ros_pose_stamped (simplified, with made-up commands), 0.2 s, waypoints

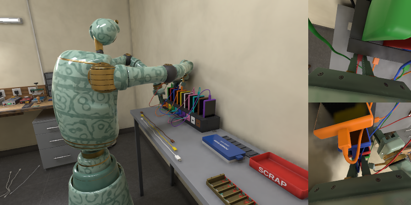R 616 162 187, 1 73 -68, -100 1 -1, 11. L 530 223 51, 21 1 -98, 0 -100 -1, 15. Base. Camera 35 -956 406, 33 91 -26, 93 -35 -4
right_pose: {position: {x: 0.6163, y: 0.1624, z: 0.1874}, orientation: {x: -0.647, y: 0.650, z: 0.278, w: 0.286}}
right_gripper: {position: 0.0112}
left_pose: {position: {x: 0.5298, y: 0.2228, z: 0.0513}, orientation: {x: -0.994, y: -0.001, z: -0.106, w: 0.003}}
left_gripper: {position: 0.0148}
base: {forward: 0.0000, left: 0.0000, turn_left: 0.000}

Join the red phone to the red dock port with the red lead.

right_pose: {position: {x: 0.6171, y: 0.1617, z: 0.1855}, orientation: {x: -0.646, y: 0.647, z: 0.288, w: 0.285}}
right_gripper: {position: 0.0004}
left_pose: {position: {x: 0.5297, y: 0.2231, z: 0.0517}, orientation: {x: -0.995, y: -0.001, z: -0.101, w: 0.002}}
left_gripper: {position: 0.0000}
base: {forward: 0.0007, left: 0.0000, turn_left: -0.001}
